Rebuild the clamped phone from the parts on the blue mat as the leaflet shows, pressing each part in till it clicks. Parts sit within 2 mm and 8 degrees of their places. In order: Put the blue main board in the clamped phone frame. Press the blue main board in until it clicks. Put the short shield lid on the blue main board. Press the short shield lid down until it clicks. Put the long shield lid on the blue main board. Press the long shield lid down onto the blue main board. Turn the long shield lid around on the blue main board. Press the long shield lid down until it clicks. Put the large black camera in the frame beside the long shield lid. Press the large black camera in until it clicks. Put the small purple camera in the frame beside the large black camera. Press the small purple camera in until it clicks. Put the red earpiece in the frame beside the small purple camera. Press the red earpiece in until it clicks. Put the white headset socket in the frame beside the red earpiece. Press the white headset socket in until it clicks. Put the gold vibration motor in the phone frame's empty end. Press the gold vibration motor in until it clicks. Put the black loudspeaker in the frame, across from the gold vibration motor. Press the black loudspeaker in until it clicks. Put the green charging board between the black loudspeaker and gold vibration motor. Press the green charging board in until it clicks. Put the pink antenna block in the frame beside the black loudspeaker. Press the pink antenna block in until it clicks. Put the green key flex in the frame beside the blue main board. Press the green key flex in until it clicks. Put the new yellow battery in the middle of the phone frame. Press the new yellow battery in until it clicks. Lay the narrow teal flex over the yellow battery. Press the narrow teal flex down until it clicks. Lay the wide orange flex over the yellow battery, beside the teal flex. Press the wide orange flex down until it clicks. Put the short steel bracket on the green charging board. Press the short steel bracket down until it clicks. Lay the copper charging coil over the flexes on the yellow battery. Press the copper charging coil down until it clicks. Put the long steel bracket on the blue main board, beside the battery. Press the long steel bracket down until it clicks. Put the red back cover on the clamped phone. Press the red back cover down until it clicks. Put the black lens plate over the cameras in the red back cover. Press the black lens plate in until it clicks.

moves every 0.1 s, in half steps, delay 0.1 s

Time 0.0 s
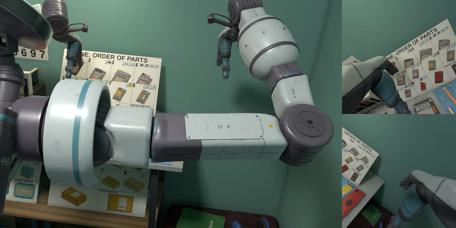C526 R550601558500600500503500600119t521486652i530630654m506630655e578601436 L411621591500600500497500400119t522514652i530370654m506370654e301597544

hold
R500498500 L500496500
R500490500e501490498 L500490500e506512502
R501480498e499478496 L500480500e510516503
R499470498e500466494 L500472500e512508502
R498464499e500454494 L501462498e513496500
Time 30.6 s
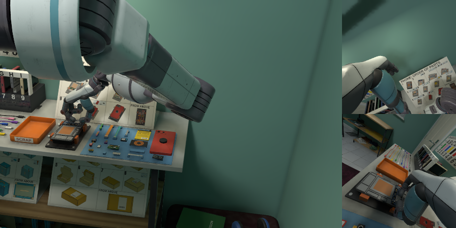C526 R417672576500600500402500520004t524540633i527575636m509554581e517604491 L411554591501600500497500400119t522514652i530370654m506370654e316555529

hold
hold
R503500505
R503500509502502499500
R502502507
hold
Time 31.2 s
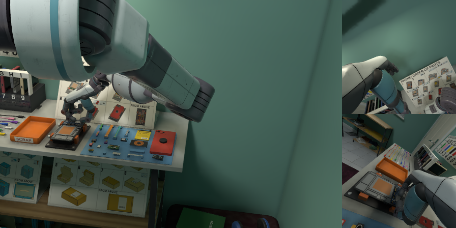C526 R418673577500600501402500521004t524540633i527575636m509554581e517604491 L411554591501600500497500400119t522514652i530370654m506370654e316555529

R500504500
R500504500
hold
R500502500
hold
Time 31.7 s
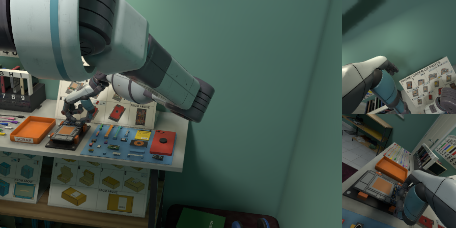C526 R418673577500600501402500521004t524540633i527574636m509554581e517604491 L411554591501600500497500400119t522514652i530370654m506370654e316555529

hold
Rt500502499i500498499
Rt499500500i500500501
Rt500499500i500501500
Rt500499500
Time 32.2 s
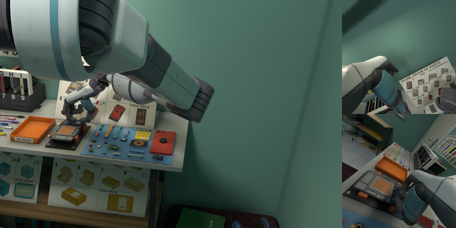C526 R418673577500600501402500521004t524540633i527574636m509554581e517604491 L411554591501600500497500400119t522514652i530370654m506370654e316555529

Rt500498500i500502500
Ri500502500
Rt500499500i500503501
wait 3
Ri499502500
R500500500
R500496500
R500492500e505490506
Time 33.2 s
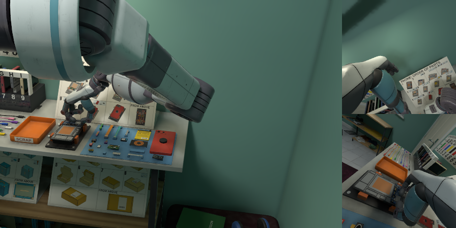C526 R418673577500600501402500521008t524538633i526578636m509554581e517604491 L411554591501600500497500400119t522514652i530370654m506370654e316555529

R506490500t500501500m500500503
R515492498i500499500m500500507
R522496496m500500508
R524500497m500500507
R517504499m500500505
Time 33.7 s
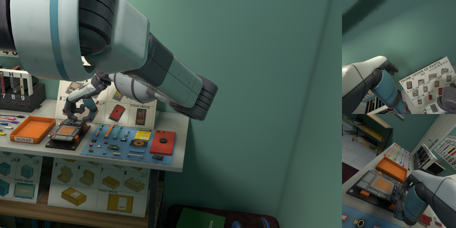C526 R421672576500600501402500521007t524539633i526578636m509554589e521602490 L411554591501600500497500400119t522514652i530370654m506370654e316555529

R507508498
R500512500
R500514500
R500516500
R502520499
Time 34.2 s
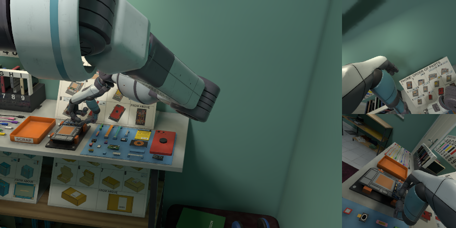C526 R422673576500600501402500521006t524539633i527577635m509554592e521603489 L411554591501600500497500400119t522514652i530370654m506370654e316555529

R502520499
hold
R505514497i499502503
R505506497i499503504
R504494499
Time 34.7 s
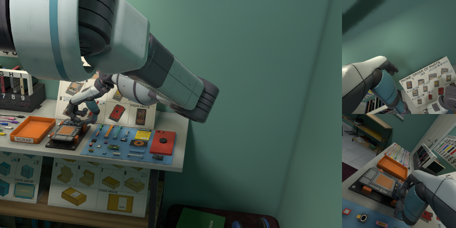C526 R422674576499600501402499521005t524539633i527576633m509554592e520603489 L411554591501600500497500400119t522514652i530370654m506370654e316555529

R504484501
R503480505i499502502
R501480509i500500499
R500488506i500499499
hold
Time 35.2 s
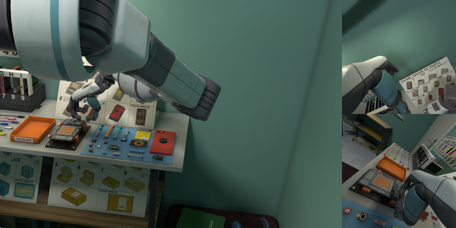C526 R423670577500600501402500521007t524539633i526579637m509554592e521602490 L411553591501600500497500400119t522514652i530370654m506370654e316555529

Ri500499499
R500500500
hold
hold
R500500500
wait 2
R509502492500504500500t500503500i500497500
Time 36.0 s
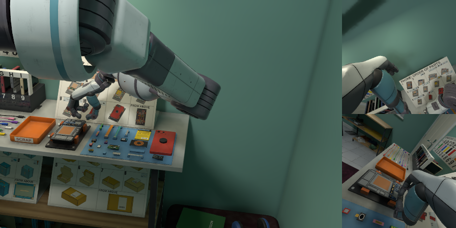C526 R423669578500600501402500521006t524539633i526577635m509554592e521601490 L411554591501600500497500400119t522514652i530370654m506370654e316555529

R518502481500512500500t500502499i500498499m500500499
R528500471500520500500t500501500i500499500m500500501
R536498463500530500500i500499500
R546502451500544500500t500502499i500498499m500500499
R553502443500556500500t500499500i500500501m500501500
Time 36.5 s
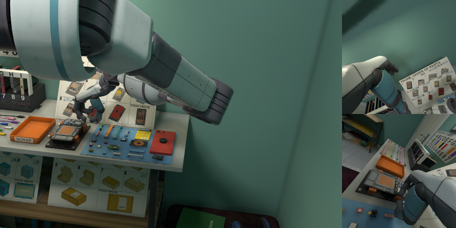C526 R431669569501600501410501544003t524541633i527575635m509554593e533601479 L411554591501600500497500400119t522514652i530370654m506370654e316555529

R554500439500564500500t500502499i500498499m500500499
R553500441500568500500t500500501i500500501m500500501
R553500441502574501500t500501500i500499500m500499500
R557502438502578501500i500500501m500500501
R560502435500580500500
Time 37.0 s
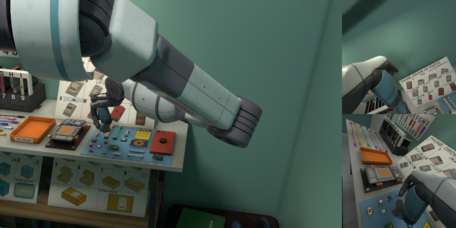C526 R444669554500600500450500586002t524542633i527574635m509554592e544605460 L411554591501600500497500400119t522514652i530370654m506370654e316555529

R561502431501578498500e509530421
R558504432501570498500e506524433
R552506439499560498500e502520444
R544514451499544496500e501514456
R534524462499528496500
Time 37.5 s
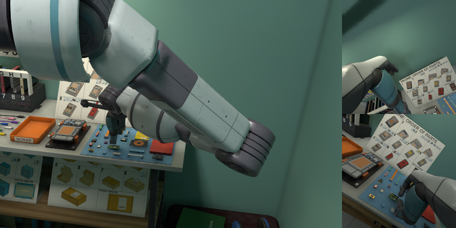C526 R460670536499600501514500599001t524542633i527574636m509554593e548612436 L411553591501600500497500400119t522514652i530370654m506370654e316555529

R520530475497516497500
R510528488
R503518497499502498500
hold
hold
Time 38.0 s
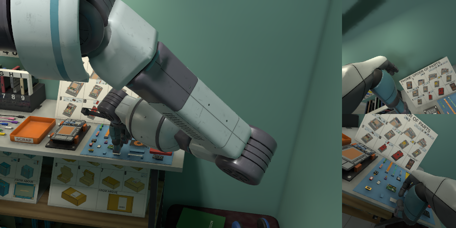C526 R463675532500600499522500598001t524542633i527574636m509554593e547613433 L411554591501600500497500400119t522514652i530370654m506370654e316555529

R500502500
hold
hold
hold
R494506500
R489514501
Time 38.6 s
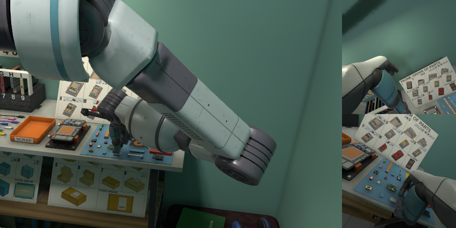C526 R463675532500600499522501598001t524542633i527574636m509554593e547613433 L411554591501600500497500400119t522514652i530370654m506370654e316555529

R491518501
R495516503
R499514502
R500512500
R500508500
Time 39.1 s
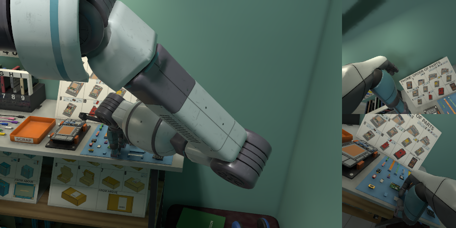C526 R462680533500600499522501598001t524542633i527574636m509554593e545616433 L411554591501600500497500400119t522514652i530370654m506370654e316555529

R500504500
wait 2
Rt500501501i500498500
Rt500504501i501494500
Rt500505500
Rt500505500i501494500
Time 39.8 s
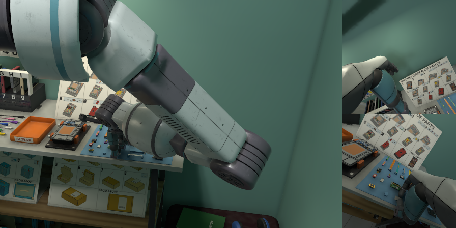C526 R462680533500600499521501598000t524544634i527572636m509554593e545616432 L411554591501600500497500400119t522514652i530370654m506370654e316555529

Rt500501499i500498499
Rt500503497i500497497m500500497
Rt501503497m500499496
Rt501505498i501495498
R500500500m500500496
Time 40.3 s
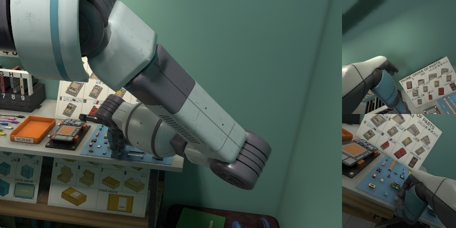C526 R462680533500600499522501598000t524544633i527570636m509554591e545616432 L411554591501600500497500400119t522514652i530370654m506370654e316555529

Rm500500496
hold
R500500500m500500496
R500490500
R500476500
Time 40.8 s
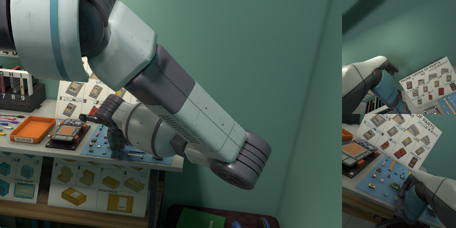C526 R462680533500600499522501598000t524544634i527570636m509554585e545616432 L411554591501600500497500400119t522514652i530370654m506370654e316555529

R497462503m500501497
R489456509e502492520
R472462523e485508537
R450472539e460528550
R434486553e440540559
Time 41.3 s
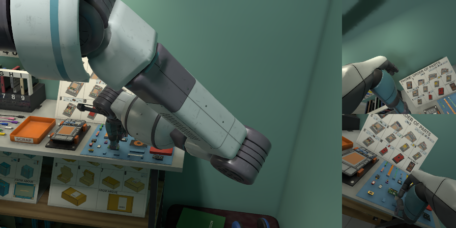C526 R458671536500600500521500598000t524544634i527569636m509555581e541618440 L411554591500600500497500400119t522514652i530370654m506370654e316555529

R426492563e430540566
R423500562
R421502562500498500500
R420498563
R420498563
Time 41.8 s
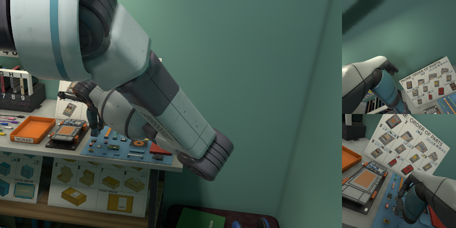C526 R439669551500600499521501598000t524544634i527569636m509555581e525626454 L411554591500600500497500400119t522514652i530370654m506370654e316555529

R423500562e424514563
R425498561e429506560
R433498555e434504551
R442500547e441504543
R453506538e453502532
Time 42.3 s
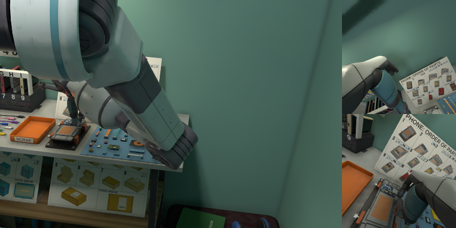C526 R417669569501600499521501598000t524544634i527569636m509555581e501630474 L411554592500600500497500400119t522514652i530370654m506370654e316555529

R462510530
R475512520
R487516509
R497512503
hold
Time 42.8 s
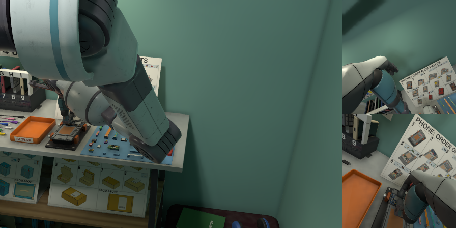C526 R410672575501600499521501598000t524544634i527569636m509555581e494630477 L411554591501600500497500400119t522514652i530370654m506370654e316555529

R500500500
hold
hold
R500502500502498501500
R500502500501496502500
R500502500499496502500
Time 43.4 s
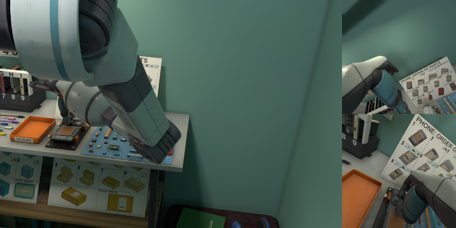C526 R410673575500600500520500598000t524544634i527569636m509555581e495630476 L411554591501600500497500400119t522514652i530370654m506370654e316555529

R502502501500498500500
hold
R500502500
R500502500
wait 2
Rt500502499i500498499
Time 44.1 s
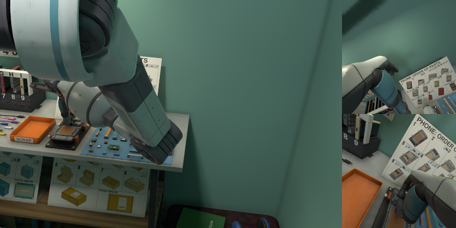C526 R410673575500600500518500598000t524544634i527570636m509555581e495630476 L411554591501600500497500400119t522514652i530370654m506370654e316555529

Rt499500500i500499500
Rt500499500i500501500
hold
Rt501498500i500502500
Ri500502500
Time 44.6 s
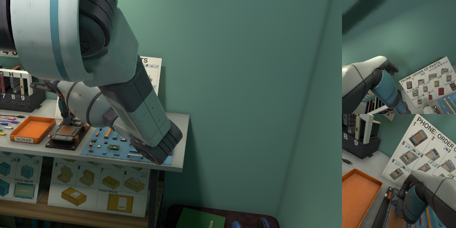C526 R410673575500600500518500598000t524544634i527570636m509555581e495630476 L411554591501600500497500400119t522514652i530370654m506370654e316555529

Rt500497500i499504500
Rt500497500
Rt500497500i500501500
hold
Rm500500501
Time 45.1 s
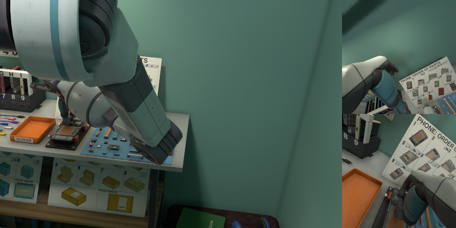C526 R410673575500600500518500598003t524540633i527573636m509555581e495630476 L411554591501600500497500400119t522514652i530370654m506370654e316555529

R500498500
R500494500
R500490500t500501500i500501500m500499503
R499492496t500503500m500499507
R500494487498500501500m500500507
R499496481496500501500m500500507
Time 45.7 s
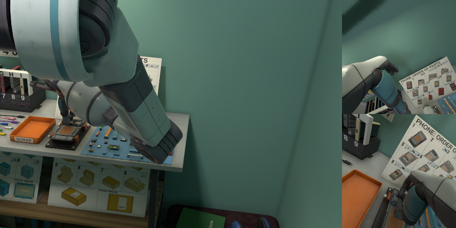C526 R410672575500600500518500598003t524541633i527574636m509554585e495630476 L411554591501600500497500400119t522514652i530370654m506370654e316555529

R498498479494500500500i500499500
R499504483m500500503
R500508492
R501512498
R500514500m500500501
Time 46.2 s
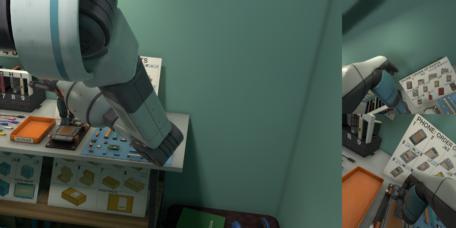C526 R410672571499600497518503598001t524543634i527573636m509554592e496631475 L411554591501600500497500400119t522514652i530370654m506370654e316555529

R500516500
R499520498
R499522498i499502501
hold
R499514496i499503503
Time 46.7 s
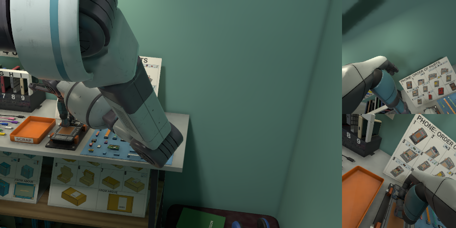C526 R410673571499600498519502598000t524543634i527571633m509554593e496631474 L411554591501600500497500400119t522514652i530370654m506370654e316555529

R499504496e505496506
R501494496i499503505
R502484499501500498500i499503504
R504478499502500499500
R507480498504500499500i500500499
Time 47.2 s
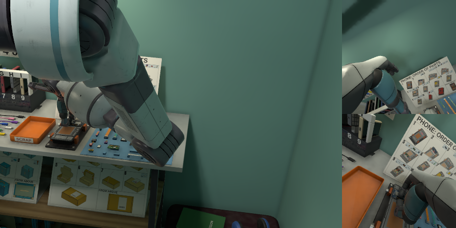C526 R410671570500600498518502598001t524543633i526575637m509554593e497631475 L411554592501600500497500400119t522514652i530370654m506370654e316555529

R507488498i501498498
hold
Ri500499499
hold
hold
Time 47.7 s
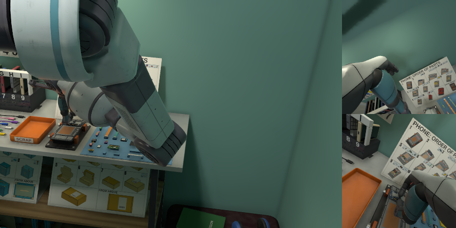C526 R411669570500600500518500598001t524543634i527573635m509554593e498630475 L411554591501600500497500400119t522514652i530370654m506370654e316555529

hold
R501498509500492500500i500501500
R502496520500484500500
R505496525500480500500
R506500521500482500500
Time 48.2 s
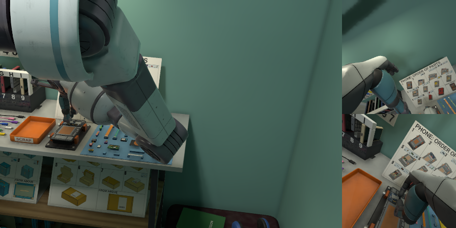C526 R411668573500600500511500599001t524543634i527574635m509554593e499629476 L411553591501600500497500400119t522514652i530370654m506370654e316555529

R503500511500490500500t500499500
R499500504
hold
hold
hold
hold
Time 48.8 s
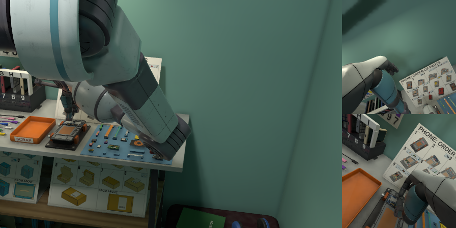C526 R412668575500600500504500600002t524542634i527574635m509554593e501627477 L411554591501600500497500400119t522514652i530370654m506370654e316555529

R496506501
R492514500
R490518499
R494518500
R498514499
R500512500
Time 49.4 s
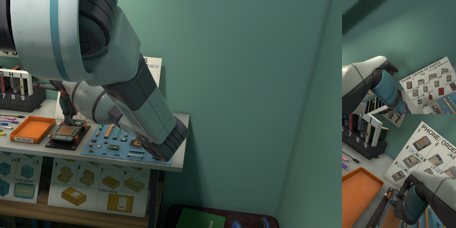C526 R410671575500600500504500600002t524542634i527574635m509554593e499628477 L411554591501600500497500400119t522514652i530370654m506370654e316555529

R500508500
hold
R500502500
hold
hold
hold
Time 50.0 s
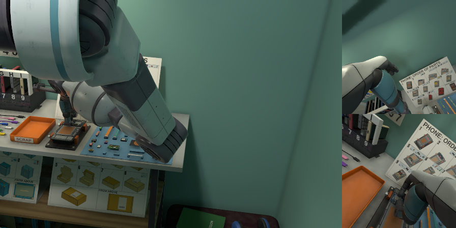C526 R410673575500600500504500600002t524542634i527574635m509554593e499629476 L411554591501600500497500400119t522514652i530370654m506370654e316555529

Rt500504500i500497500
Rt500505500i501495500
Rt500505500
Rt500504500i500499500
Rt500501498i500498498m500500499
Rt500503497i500496497m500500496
hold
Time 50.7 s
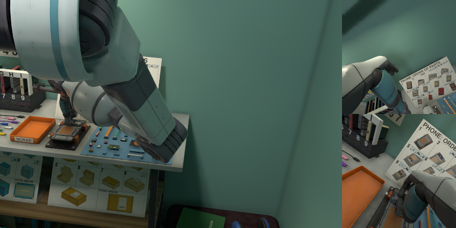C526 R410673575500600500504500600000t524545634i527572636m509554592e499629476 L411554591501600500497500400119t522514652i530370654m506370654e316555529

Rm500500496
Ri501496499m500500496
Rm500500496
Rm500500496
R501500498500510500500e495500503
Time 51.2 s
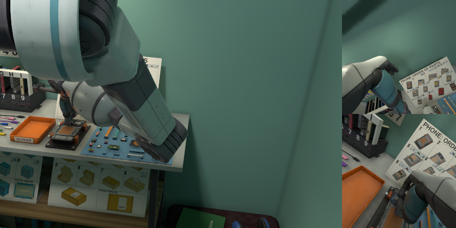C526 R410673575500600500504500600000t524545633i527571636m509554586e499629476 L411554591501600500497500400119t522514652i530370654m506370654e316555529

R501500498500526500500m500500496
R499500498500528500500
R499500498500516500500
hold
hold
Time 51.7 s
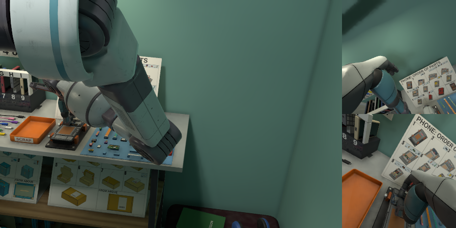C526 R410673575500600500520500598000t523545633i527572636m509554581e495630476 L411554592501600500497500400119t522514652i530370654m506370654e316555529

hold
hold
hold
hold
R501500498500506500500
R501500498500514500500t502504499m500501500
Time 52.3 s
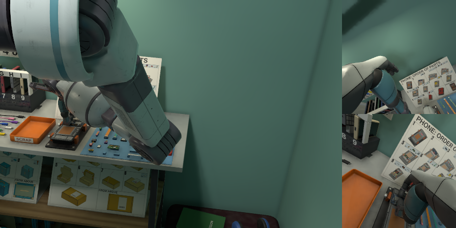C526 R410673575500600500521500598000t523545633i527572636m509554581e494630476 L411554591501600500497500400119t522514652i530370654m506370654e316555529

R501502498500518500500
R501502498500516500500
R501502498498510499500
hold
hold
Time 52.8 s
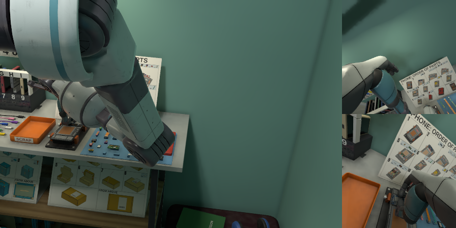C526 R410673575500600499532501595000t522544634i527572636m509555581e490632476 L411554591501600500497500400119t522514652i530370654m506370654e316555529

Rt503503499i500496498
Rt501501499i500499499
Rt500499500i500501500
hold
Rt500498500i500501500
R501498498t500499500
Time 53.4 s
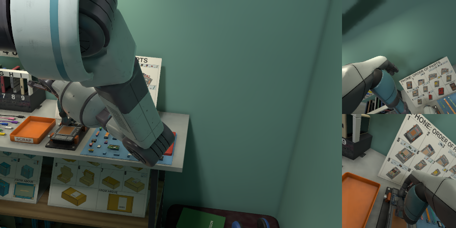C526 R410673575500600499532501595001t522543634i527574636m509555581e490632476 L411554591501600500497500400119t522514652i530370654m506370654e316555529

R500496500
R500494500
R498490499m500500501
R499490491t501500500m500499506
R497494482498500501500m500499508
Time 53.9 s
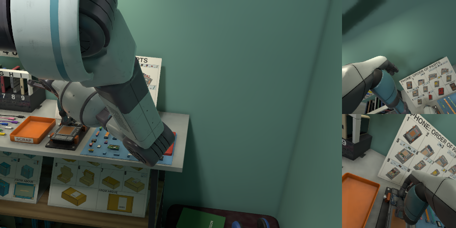C526 R410672575500600499532501595002t522543634i527574636m509555581e490632476 L411554591501600500497500400119t522514652i530370654m506370654e316555529

R496500478495500503500t502501500i500499499m500500507
R498502480496500501500m500500506
R497506489e504500499
R499510496498500499500
R500512500i499500500
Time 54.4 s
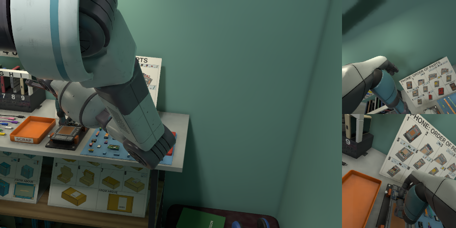C526 R409672570499600497532503595000t524543633i527573635m509554592e491633475 L411554591501600500497500400119t522514652i530370654m506370654e316555529

R500514500m500500501
R500518500
R501520498
R499520498
R499518498i499502504
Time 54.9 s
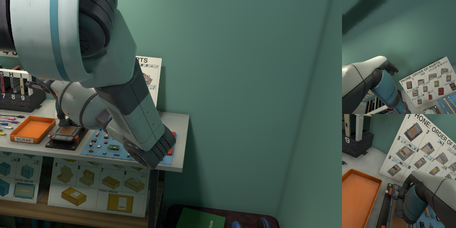C526 R409673571499600498532503595000t524543634i527572633m509554593e491633474 L411554591501600500497500400119t522514652i530370654m506370654e316555529

R499510498i499503504
R499500496i499503505
R501490496498500499500
R502482499502500499500i499503503
R507480498
